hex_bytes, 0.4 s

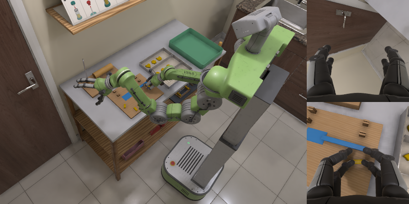R 63 1296 1092, -52 81 27, 46 0 89, 25, tips 18 -20 146, 18 20 147, -18 17 148, -18 -17 148. L -256 972 742, -76 65 11, 63 76 -13, 126, tips 18 74 147, 18 -74 147, -18 -74 147, -18 74 147. Base. Camera 2190, 6 81 58, 100 -8 0

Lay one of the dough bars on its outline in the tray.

85C800772800800800CE48008008008008008008007E27F780081E7F8800800800800800800000800800800800800800800800800800800800800800800
